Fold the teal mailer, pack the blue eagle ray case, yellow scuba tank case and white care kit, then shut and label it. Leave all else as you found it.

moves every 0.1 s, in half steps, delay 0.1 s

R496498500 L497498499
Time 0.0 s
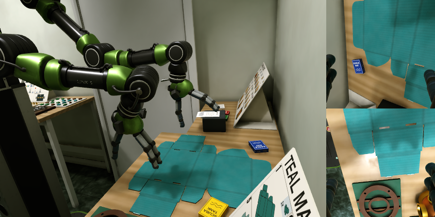C518 R470578374500600500591500459126t500425646i512574647m488574647e404494375 L525566416544588480420548536126t500575645i512426647m488426647e435504456

Lt500502499i500498499m500498499
Lt500510495i500490495m500490495
Lt500520488i500480489m500480489
Lt500523484i500476485m500476485
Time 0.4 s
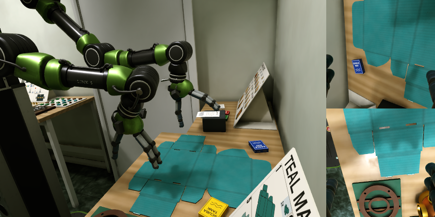C518 R470578374500600500591500459126t500425646i512574647m488574647e404494375 L525566416544588480420548536126t500581643i512420644m488420644e435504456

Lt500518486i500481486m500481486
hold
hold
hold
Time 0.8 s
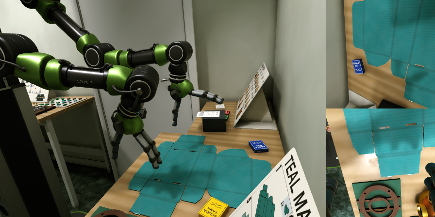C518 R470578374500600500591500459126t500425646i512574647m488574647e404494375 L525566416544588480420548536126t500602628i512399629m488399629e435504456

Li500499499m500499499
Rt500498499i500503499m500503499
Rt500490495i500510495m500510495
Rt500480488i500520489m500520489
Rt500476484i500524485m500524485
Rt500482486i500519486m500519486
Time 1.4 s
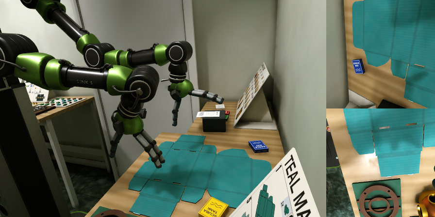C518 R470578374500600500591500459126t500411638i512588640m488588640e404494375 L525566416544588480420548536126t500602628i512399629m488399629e435504456

hold
Rt500496496
hold
Lt500500501i500501501m500501501
L492502502502518499500t500498501i500502501m500502501
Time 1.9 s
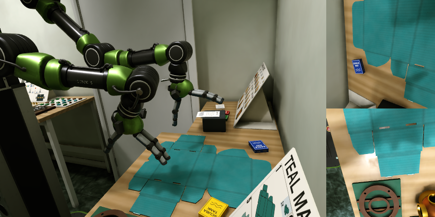C518 R470578374500600500591500459126t500398628i512601629m488601629e404494375 L525566416544588480420548536126t500602628i512399629m488399629e435504456

L485508501507546496500t500495504i500504503m500504503
L478514500509570496500t500500499i500501500m500501500
L472518498511584495500t500496503i500505503m500505503
L472518498513586496500t500497501
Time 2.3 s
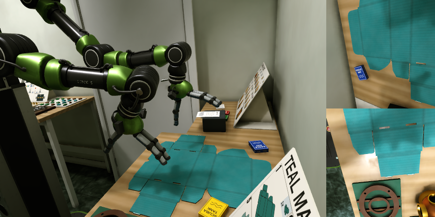C518 R470578374500600500591500459126t500398627i512601629m488601629e404494375 L523568416540588474430548553126t500599630i512402631m488402631e434505457

L472518498513586496500t500496503
L472518498513586496500t500491506i500507505m500507505
L471518496513586496500t500499501i500501500m500501500
L471516496513588494500t500495503i500504502m500504502
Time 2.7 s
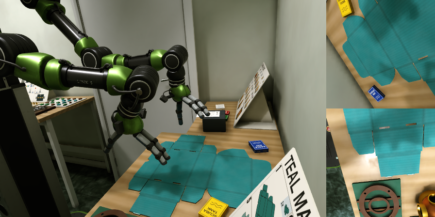C518 R470578374500600500591500459126t500398627i512601629m488601629e404494375 L519571415525589463468544584126t500594633i512407634m488407634e431507457

L471516496513588494500i500503502m500503502
L471516496513586496500t500492504i500507504m500507504
L471516496513586496500t500497503i500503503m500503503
L471516496513586496500t500498502i500504503m500504503
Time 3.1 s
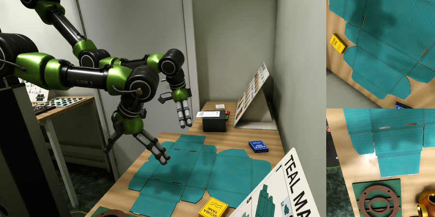C518 R470578374500600500591500459126t500398627i512601629m488601629e404494375 L514575414508592461516537591126t500589636i512412637m488412637e429509458

L471516496513586494500t500499502i500504503m500504503
R496496500 L471516496514586493500t500495504i500506504m500506504
L471516496515586495500t500498501i500502501m500502501
L472516494515586495500t500490504i500507503m500507503
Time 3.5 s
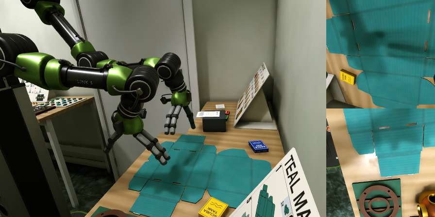C518 R470578374500600500591500459126t500398627i512601629m488601629e404494375 L509578414492595469561529574126t500586640i512417641m488417641e426511458

L472516494515586495500t500494503i500504502m500504502
L472516494514586493500t500497502i500503502m500503502
L471516494514586493500t500499502i500501502m500501502
L472516494513580494500t500498502i500502502m500502502
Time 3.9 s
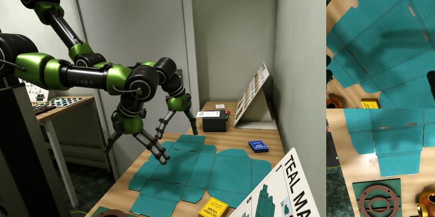C518 R470578374500600500591500459126t500398627i512601629m488601629e404494375 L505581413483597485591522536126t500579643i512421643m488421643e423513457

L475514494512570497500t500496502i500505502m500505502
L483508497509550496500t500493503i500506503m500506503
L490504498t500498500i500503501m500503501
L494502501502510499500
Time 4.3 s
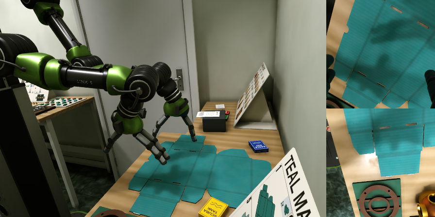C518 R470578374500600500591500459126t500398627i512601629m488601629e404494375 L501584412482598501598518494126t500574646i512426646m488426646e419515458

L497498499t500502499
Lt500501500
hold
hold
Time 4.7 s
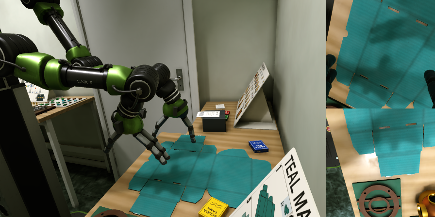C518 R470578374500600500591500459126t500398627i512601629m488601629e404494375 L500584412482598501598518492126t500575645i512426646m488426646e419515457

hold
L494498501
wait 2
L497496499
hold
